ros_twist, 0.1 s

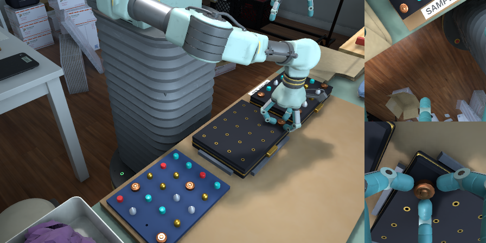R 533 38 64, 0 0 -100, 7 -100 0, 30, tips 0 -24 132, 20 12 132, -20 11 132. L 343 296 304, 0 0 -100, 0 -100 0, 142, tips 0 82 147, 71 -41 147, -71 -41 147. Base. Camera 796 -679 661, -53 55 -64, 72 70 1

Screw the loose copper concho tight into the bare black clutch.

right_twist: {linear: {x: -0.005, y: 0.007, z: -0.009}, angular: {x: 0.01, y: -0.01, z: 0.49}}
right_gripper: {position: 0.022}
right_thumb: {thumb_x: 0.000, thumb_y: 0.010, thumb_z: 0.000}
right_index: {index_x: 0.000, index_y: 0.000, index_z: 0.000}
right_middle: {middle_x: 0.010, middle_y: 0.000, middle_z: 0.000}
left_twist: {linear: {x: 0.000, y: 0.000, z: 0.000}, angular: {x: 0.00, y: 0.00, z: 0.00}}
left_gripper: {position: 0.142}
left_thumb: {thumb_x: 0.000, thumb_y: 0.000, thumb_z: 0.000}
left_index: {index_x: 0.000, index_y: 0.000, index_z: 0.000}
left_middle: {middle_x: 0.000, middle_y: 0.000, middle_z: 0.000}
cmd_vel: {linear: {x: 0.000, y: 0.000}, angular: {z: 0.00}}
